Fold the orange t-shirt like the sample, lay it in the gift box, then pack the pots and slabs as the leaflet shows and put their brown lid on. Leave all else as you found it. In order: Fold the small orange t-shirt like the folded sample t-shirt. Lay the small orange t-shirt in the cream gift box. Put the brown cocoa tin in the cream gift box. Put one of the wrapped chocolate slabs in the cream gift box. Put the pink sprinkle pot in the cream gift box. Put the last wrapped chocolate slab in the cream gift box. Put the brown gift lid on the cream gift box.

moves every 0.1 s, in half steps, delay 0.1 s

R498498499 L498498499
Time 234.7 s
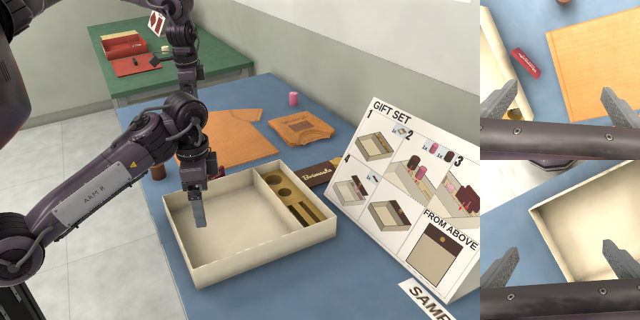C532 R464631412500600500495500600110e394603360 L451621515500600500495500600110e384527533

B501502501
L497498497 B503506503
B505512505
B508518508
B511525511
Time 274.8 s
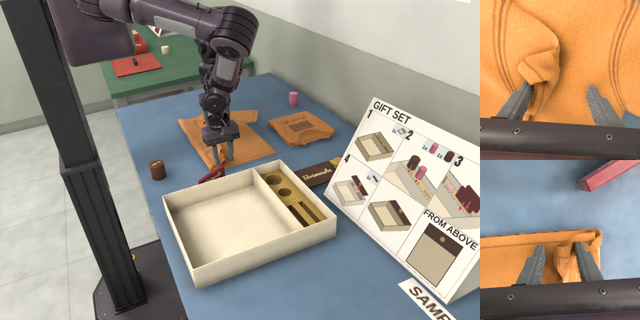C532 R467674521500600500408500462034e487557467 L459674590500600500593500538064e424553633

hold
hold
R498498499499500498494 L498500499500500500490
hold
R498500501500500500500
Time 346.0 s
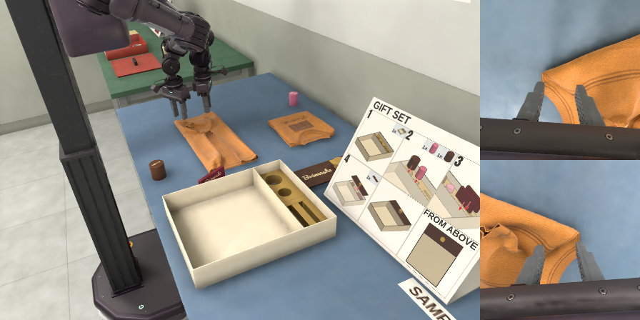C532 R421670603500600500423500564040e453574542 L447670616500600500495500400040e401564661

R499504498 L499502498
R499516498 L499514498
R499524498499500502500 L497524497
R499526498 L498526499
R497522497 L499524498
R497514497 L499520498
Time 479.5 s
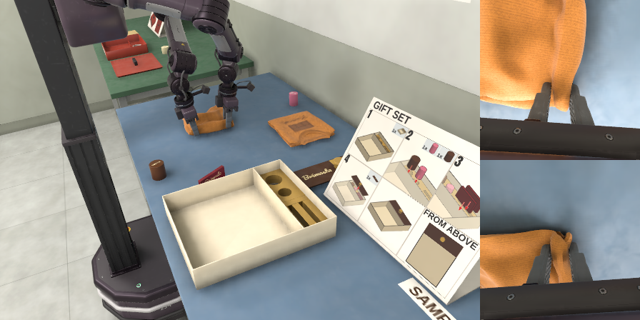C532 R467675589486599504532508406022e470558530 L437676579511598515532511406022e421570632

R499504498
R499504498498500501490 L498502501498500501490
R498502499498500501490 L496502501498500501490
R499504498499500498493
R499504498
L498502499500500500493
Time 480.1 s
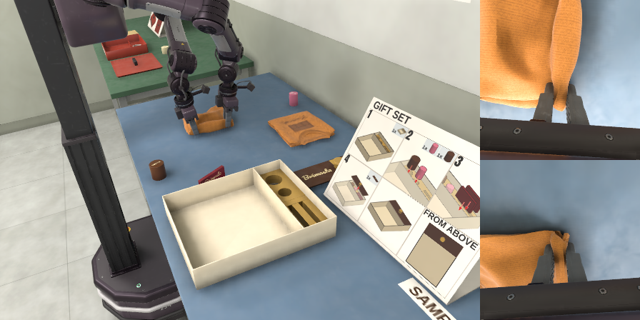C532 R467675589487599504532509406014e470558530 L437675579511598515532510406015e421570632

hold
R499504496
R499502496
R499502496498500501495 L496502501498500501495
hold
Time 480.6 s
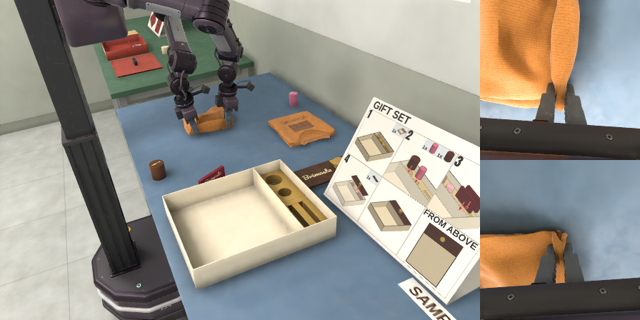C532 R467675589486599504532509406008e470558530 L437675579511598515532510406010e421570632

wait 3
L498504501
hold
hold
R498498501 L497496503
R498490501 L497488503500500500500
R497480503501500498500 L497478503
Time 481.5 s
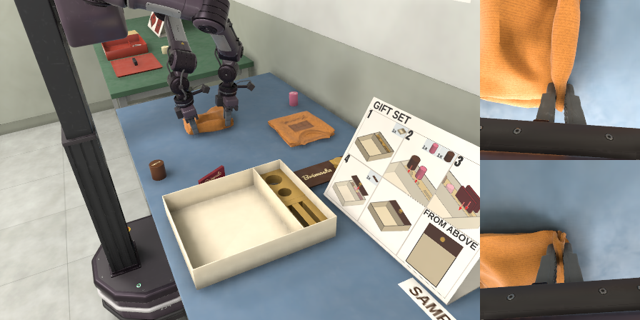C532 R467674589486599504532508406008e470558530 L437675579511598514532510406010e421570633

R495470505 L495470505
R496462507502498499500 L494462508502498501500
R494458510 L492456508
R493458512 L492456508
R492458515 L493458510
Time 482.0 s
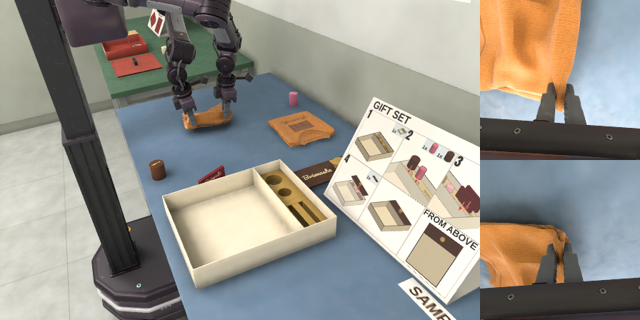C532 R466666591487599505533509406008e471554527 L437665580510598515533511406010e423566636

R492458515 L494458514e514468519
R492458517499500498500 L492458515499500498500e517458516
R490460515 L490458517e517450516
R488458518 L488458518498500501500e515448517
R489460520 L489460520e514444515
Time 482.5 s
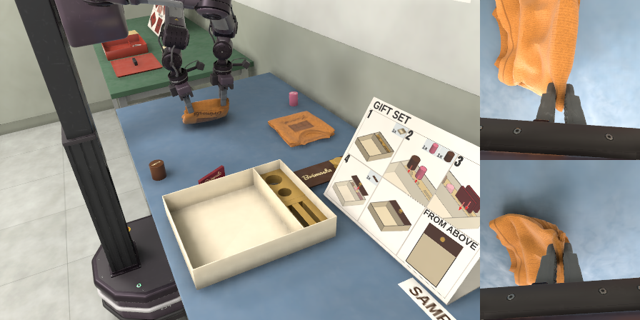C532 R464653595487599505533509406008e473547528 L435653585511598514533510406010e427554641

R489460522498500501500 L489460522e512446513
R489460522 L489460522e509446516
R489460522 L489462520e507448517
R487462520498500499500 L489462520498500499500e504442513
R488462522 L488462522e502442520
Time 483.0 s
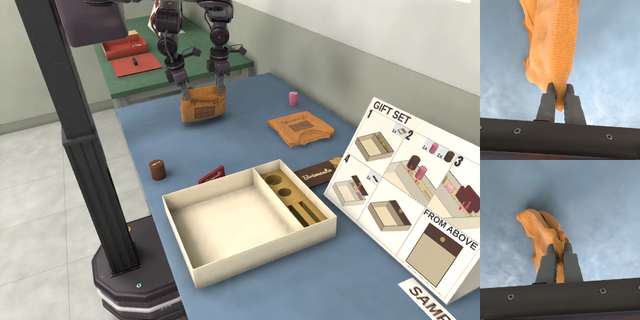C532 R462643601487599503533508406008e474543532 L433642590512598513533509406010e430539645

R488462524498500499500 L486462525e497458526
R486466525498500499500 L486464525498500501500e494466531
R487466527498500499500 L487466527e492460529
R487464527498500499500e498470536 L489466526498500499500e491450526
R487464527498498499500e496460538 L486466525498500499500e488456530
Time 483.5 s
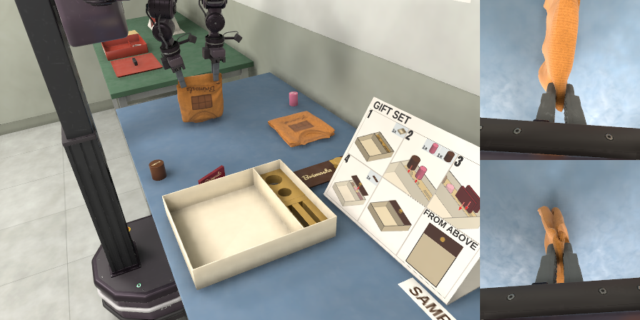C532 R459633608488599501533505406008e473537539 L430633597512599512533507406010e428526651

R486464525498498499500e493468535 L486464525498500499500e484468538
R488464524498500499500e493466533 L488462524498500499500e482472538
R489464520498502499500e490460532 L489464522498500499500e481474536
R490460517498500499500e488454532 L490462517498500499500e480474533
R490460517496500499500e486458533 L490460515498500499500
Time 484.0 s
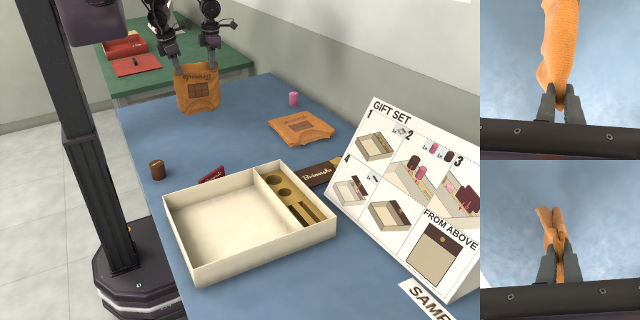C532 R457624613490599499533502406008e472529545 L427624603513599509533504406010e425520659

R491464513495500497500e489470526 L491464513496500499500
R493468510e490476517 L493468510
R494476508498500499500e492482515 L495476505498500499500
R497482503e493480510 L497482503
hold
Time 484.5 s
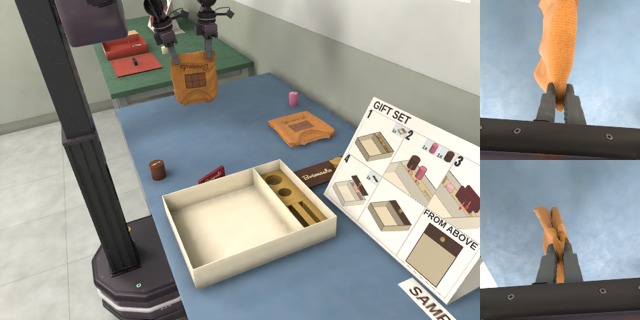C532 R455616617491599496533499406008e469520551 L426615606514599506533501406010e420513666

R498496499 L498496499
hold
hold
hold
hold
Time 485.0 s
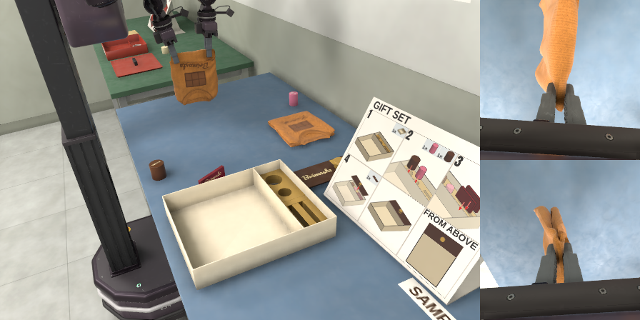C532 R455615617491599496533499406008e469518552 L426615607514599506533501406010e419513667

L497500497
hold
hold
hold
hold
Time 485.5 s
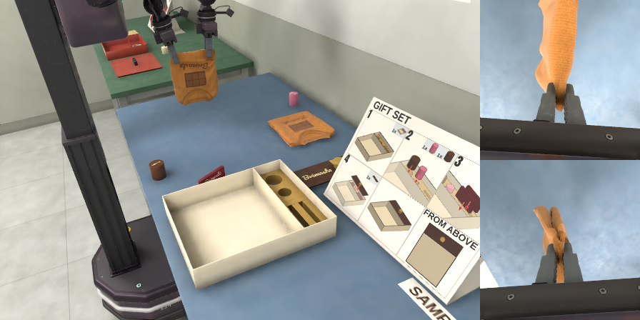C532 R455615617491599496533499406008e469518552 L426615606514599506533501406010e419513667

hold
hold
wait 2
R499492496500498500500 L499492496500498500500
R498484494 L500484494499496498500
R500476494500496500500 L501476489499496498500
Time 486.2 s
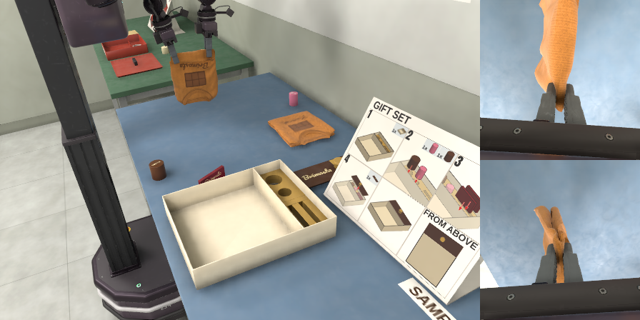C532 R455615617491599496534499406008e469518552 L426614606514599506533501406010e419513666

R500470494500496500500 L501472487498496501500e492470494
R500468492500496500500e496472493 L501470487498496501500e489456491
R500470492500494500500e492464494 L501470489500496500500e490464493
R500476494e493472496 L499474490500496500500e493480498
R501480496501498502500e496484495 L500482494500496500500
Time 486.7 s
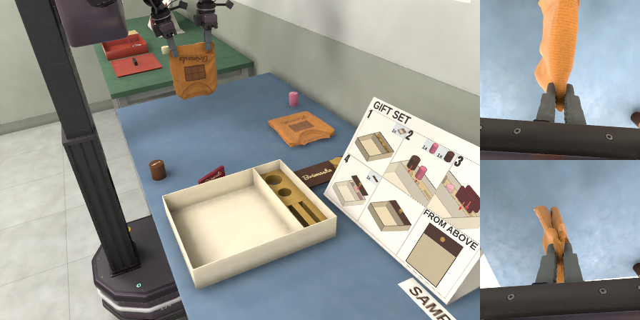C532 R456607615491599496538499407008e467510549 L427607604514599506537500407010e417504664

L501490496
R499496498500498500500 L499496498
hold
hold
hold
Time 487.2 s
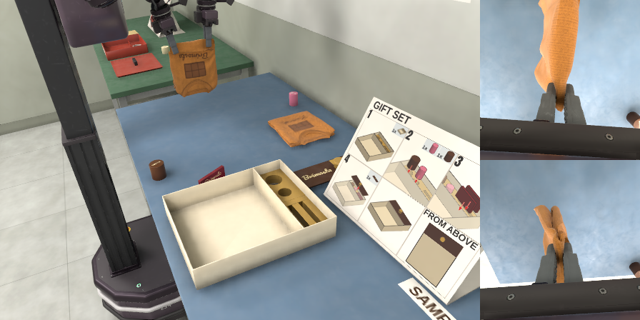C532 R456605615490599496539500408008e467509548 L427605603514599506539500408010e417503664

hold
R497500497
hold
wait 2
R498498499
B500499500
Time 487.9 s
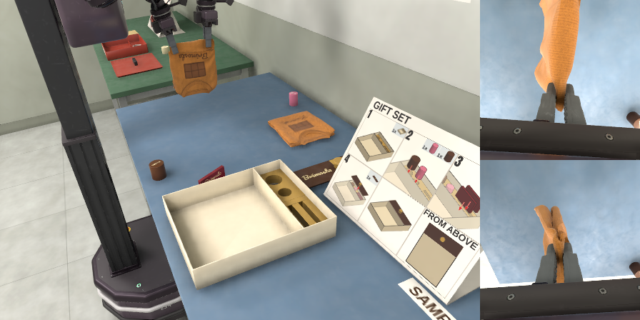C532 R456605615490599496539500408008e467509548 L427605603514599506539500408010e417503664

B499494500
B497488500
B496482500
R499498490502500499500 B495476500
B493469500
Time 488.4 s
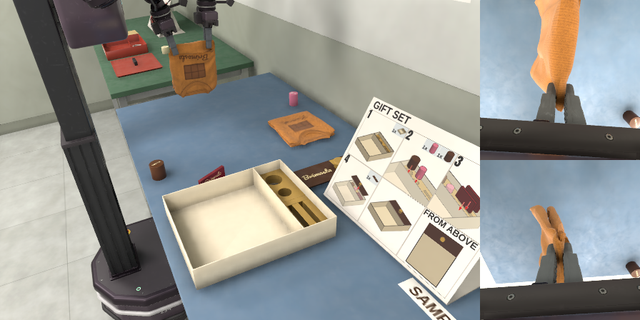C532 R457605608490599496539500408008e469509540 L428605596514599506539500408010e419503656

B492464500
B491460500
B490455500
B489450500
B489446500
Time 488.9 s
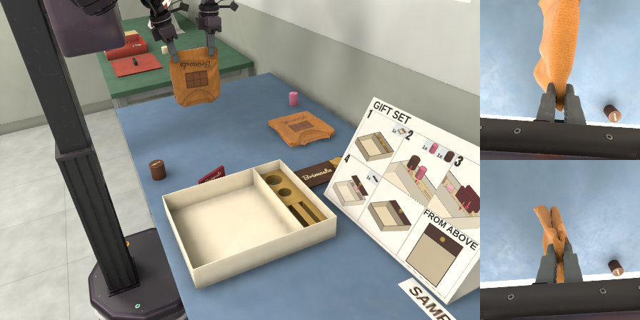C532 R461605587490599496539500408008e472509523 L432605575514599506539500408010e422503638

B488443500
B487440500
B486438500
B486437500
B486436500
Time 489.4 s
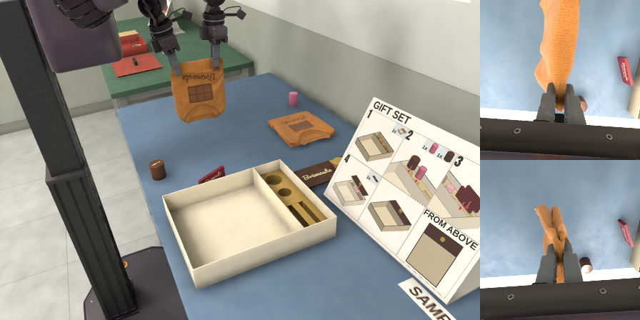C532 R468605550490599496539500408008e479509484 L439605539514599506539500408010e429503599

B486435500
B486435500
B486436500
B486436500
B487439500
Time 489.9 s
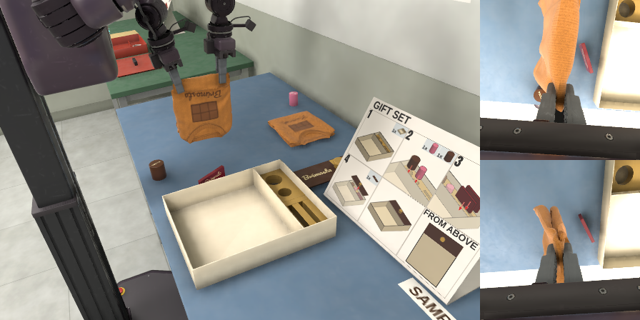C532 R474605515490599496539500408008e485509448 L445605503514599506539500408010e435503563

B487441500
B488444500
B489448501
B490452500
B490456500
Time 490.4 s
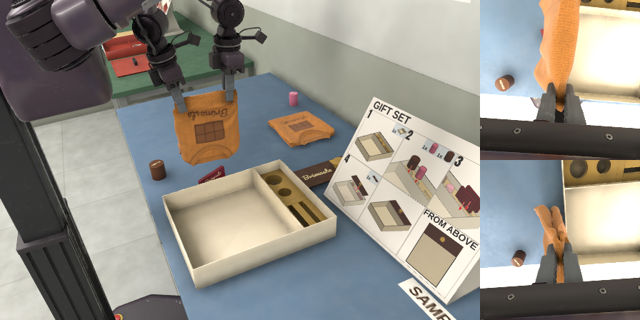C532 R479605487490599496539500408008e490509423 L450605475514599506539500408010e439503539

B491461500
B493467500
B494473500
L497500503498500499500 B495478500
B497484500
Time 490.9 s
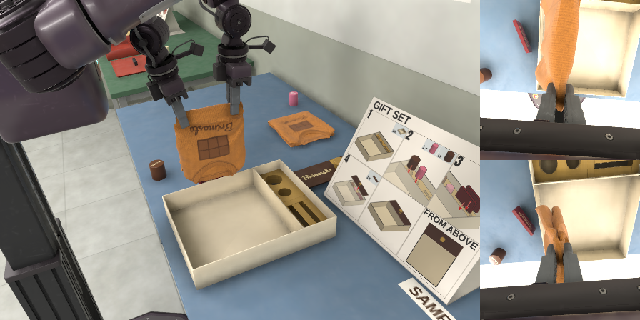C532 R483605467490599496539500408008e494509400 L454605455514599506539500408010e443503516

B498490500
L497498503
hold
hold
hold
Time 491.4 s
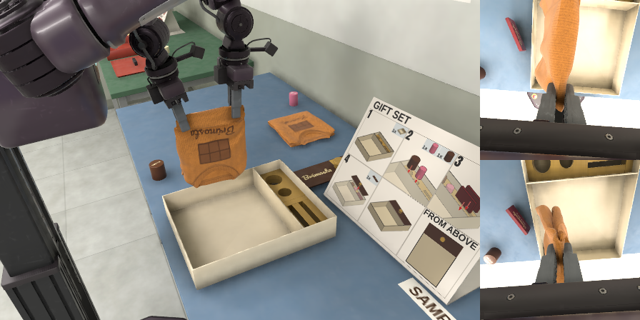C532 R483605464490599496539500408008e494509398 L454605453515599505539499408010e444503514

hold
hold
hold
hold
hold
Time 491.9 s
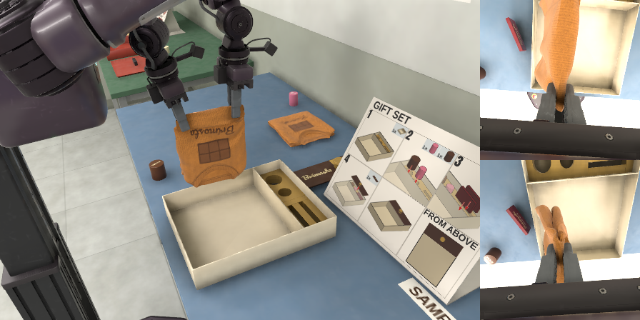C532 R483605464490599496539500408008e494509398 L454605453515599505539499408010e444503514

hold
hold
hold
hold
hold
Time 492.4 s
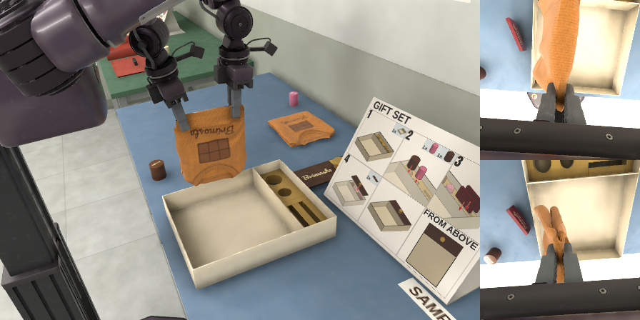C532 R483605465490599496539500408008e494509398 L454605453515599505539499408010e444503514

hold
hold
hold
Le503518510
Le507536517
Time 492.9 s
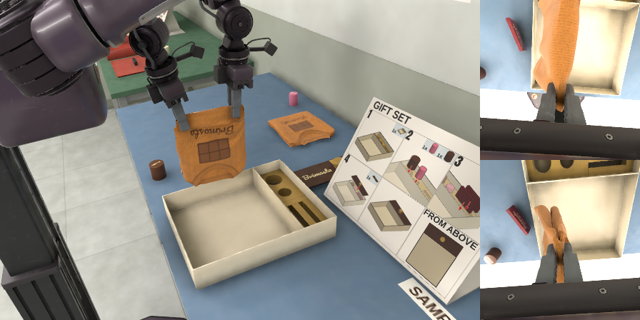C532 R483605465490599496539500408008e494509398 L454605453515599505539499408010e444503514

Le507540517
R498500494 L499500496
R501500487 L501500487
R504498478 L502498477e508484475
R505498467 L503498468e506468463
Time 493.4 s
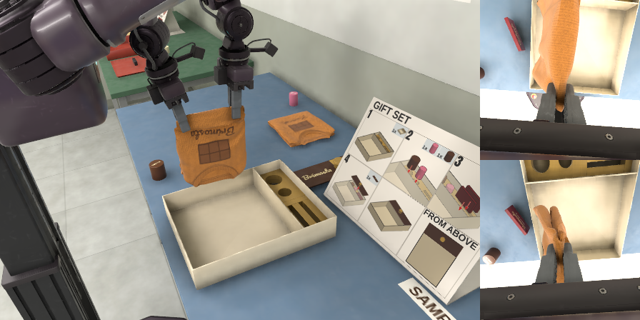C532 R483605463490599496539500408008e495509397 L454605451515599505539499408010e446510515

R508500460 L508500460e508466454
R508502456 L508502454e512480453
R510502456 L510502454e515494456
R511502457 L509504458
R510504460 L510504460500500500500
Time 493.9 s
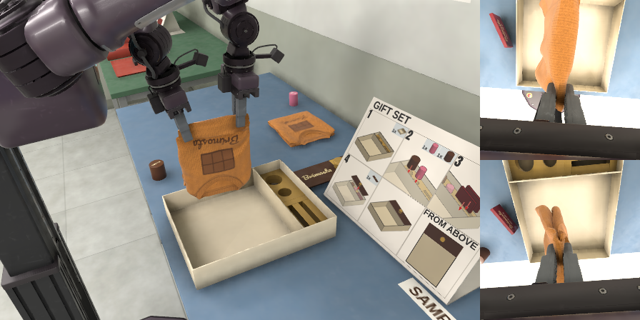C532 R487606451490599496539500408008e497508385 L458606439515599506539500408010e450504500

R510506460 L510504460
R511504459 L511504459
R512504461 L511506459
R512508461 L511510459
R514512461 L513512459
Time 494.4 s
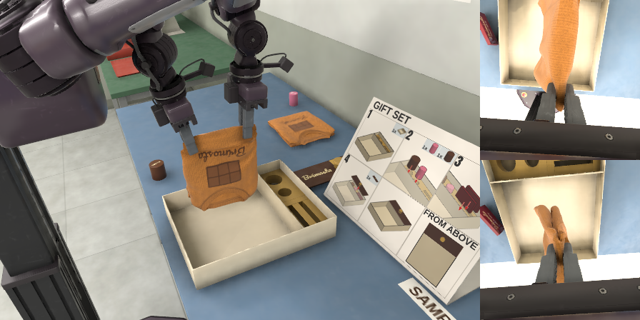C532 R490607441490599496539500408008e498509377 L461607429514599506539500408010e453506491

R514516461 L514516461
R514520461 L514520463
R511524466 L512524468
R509526473e501508483 L507526473
R507530479e502510491 L505528480e510536485
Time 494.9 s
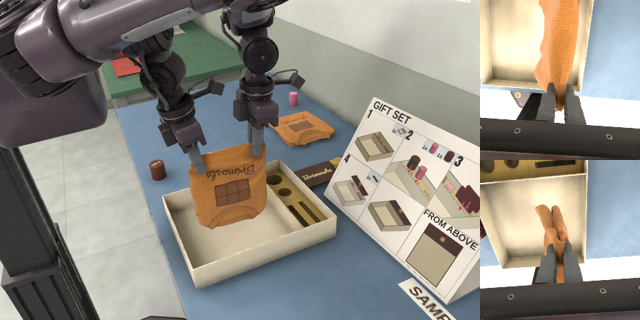C532 R494613431490599496539500408008e498512367 L465613418514599506539500408010e455510480

R503534487e503516495 L503534487e514554492
R502536491 L502536491e512558497
R502534493 L502534493e509552502
R499530496 L499530496e506548498
R498522499 L498522499e504534505
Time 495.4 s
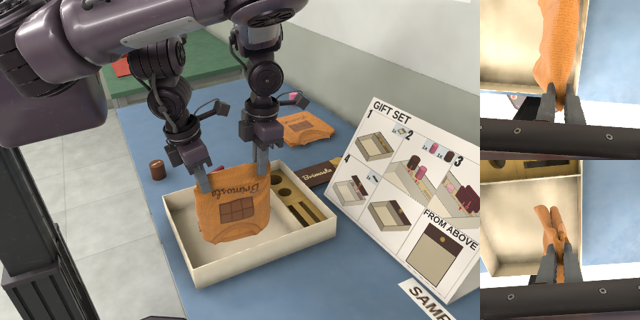C532 R496623427490599496539500408008e499516366 L467623415514599506538500408010e458523477

R496512499 L496512501e502520506
Le501510502
hold
hold
hold
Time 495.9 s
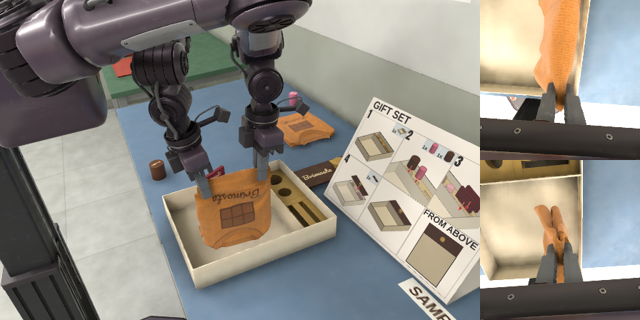C532 R496625427490599496539500408008e500517366 L467625415515599506538500408010e458528478

hold
R499498502
R499498504 L497498503
hold
hold
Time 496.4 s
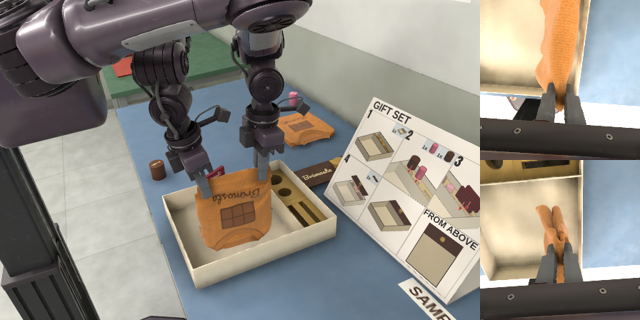C532 R496625427490599496539500408008e500517367 L467625415515599506538500408010e458528478

hold
hold
hold
hold
hold
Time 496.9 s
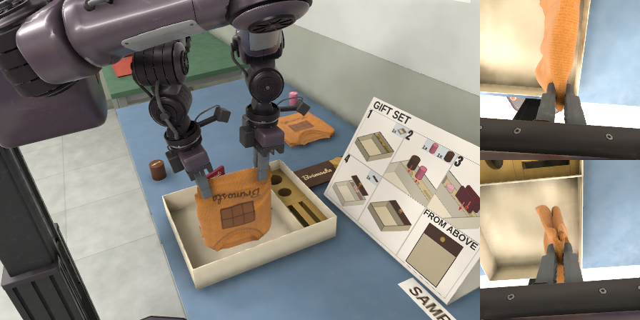C532 R496625427490599496539500408008e500517367 L467625415515599506538500408010e458528478

hold
hold
hold
hold
hold
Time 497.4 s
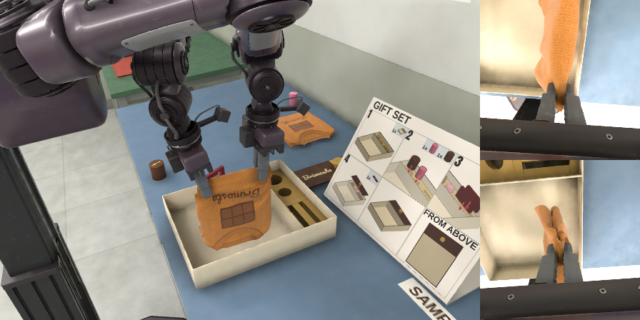C532 R496625427490599496539500408008e500517367 L467625415515599506538500408010e458528478

hold
R498504499 L498504499
R498512499 L499512496
R497520497500502500500 L499520496e501528498
R498526499e504510501 L498526499500500500500e501540504
R497528503e504518513 L495528504e500534506
